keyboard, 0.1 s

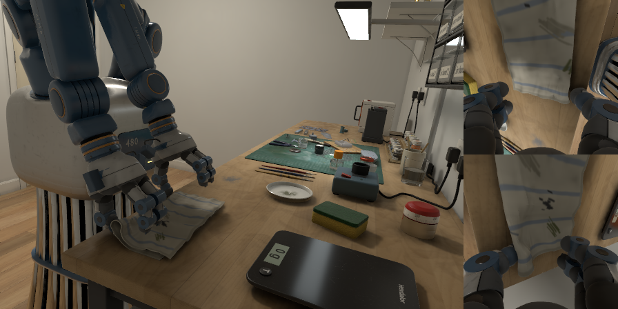R -145 252 472, 44 88 -18, 82 -48 -32, 47, tips 0 -34 115, 15 35 117, -15 35 117. L -85 243 654, 43 89 -17, -83 46 31, 81, tips 0 52 115, 15 -52 117, -15 -52 117. Camera 287, 2 25 97, 100 -8 0

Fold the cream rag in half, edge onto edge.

R> z21 L> z26
